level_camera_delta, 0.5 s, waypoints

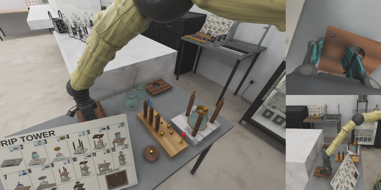R -274 558 451, 0 100 1, -54 -1 84, 60. Camera 1382, 0 64 77, 100 0 0

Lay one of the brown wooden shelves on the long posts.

R650379525501453500490
